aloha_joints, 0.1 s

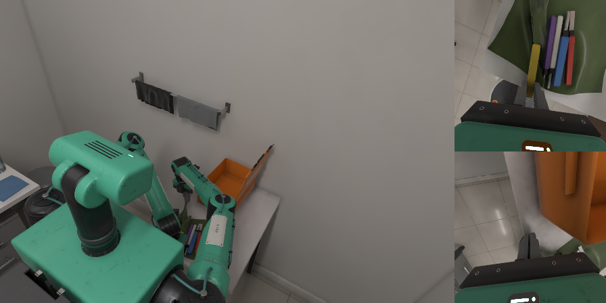R joints 74 -18 -96 44 76 -88 63, 614 167 29, -1 -19 -98, 1 -98 19, 2. L joints 86 17 -118 129 -122 80 -45, 361 48 39, 21 6 -98, 26 -97 -1, 15. Torso joints 654. Base. Camera -138 -368 1063, 72 33 -61, 49 -87 10
[1.495, 0.294, -2.064, 2.255, -2.133, 1.388, -0.792, 0.14, 1.299, -0.307, -1.669, 0.768, 1.320, -1.544, 1.102, 0.02, 0.654, 0.000, 0.000, 0.000]

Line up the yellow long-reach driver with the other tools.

[1.488, 0.287, -2.056, 2.261, -2.122, 1.386, -0.782, 0.08, 1.301, -0.305, -1.670, 0.771, 1.310, -1.528, 1.107, 0.00, 0.654, 0.000, 0.000, 0.000]
